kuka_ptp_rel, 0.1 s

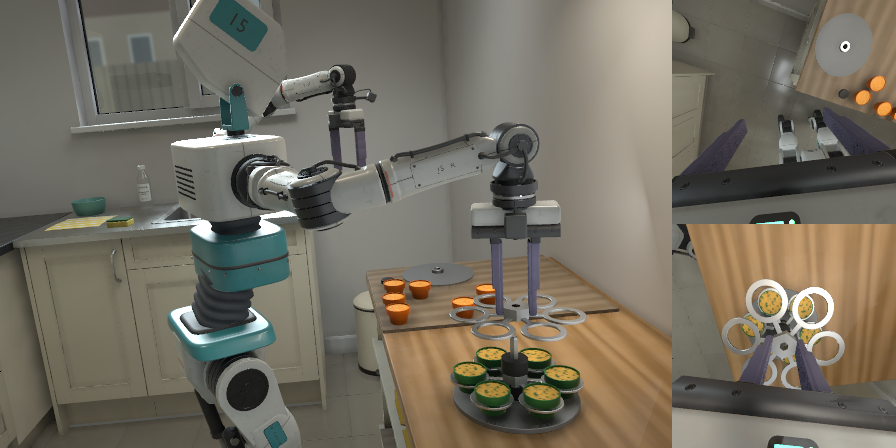R joints 82 101 -70 74 88 -102 -74, 268 -696 1022, 0 0 -100, 74 -67 0, 38. L joints 126 27 -99 91 -58 98 -116, 428 103 1166, 0 0 -100, 0 -100 0, 128. Torso joints 384. Base. Camera -367 -1338 1373, 44 87 -22, 88 -47 -8

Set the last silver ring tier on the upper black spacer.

R: PTP_REL {A1 -0.39, A2 0.74, A3 -1.02, A4 0.48, A5 0.65, A6 1.28, A7 -0.16}
R: GRIP(32.2)
